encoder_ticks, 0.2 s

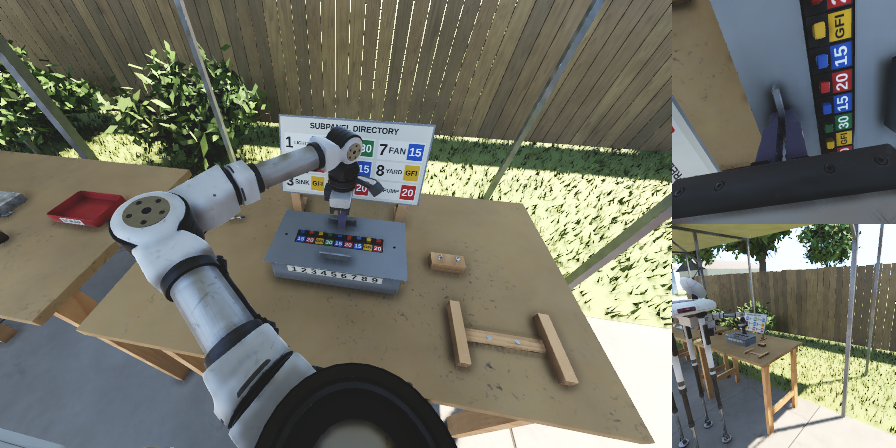R joints -62 99 89 104 80 89 47, 726 83 103, -1 -1 -100, -100 -2 1, 6. Torso joints 642. Base. Head 10 46. Camera 250 14 584, 69 12 -72, 18 -98 0
1338,3174,3060,3233,2963,3058,2587,6,642,0,0,2048,2165,2569

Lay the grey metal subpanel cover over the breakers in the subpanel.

1340,3170,3067,3233,2966,3057,2587,0,642,0,0,2048,2165,2569
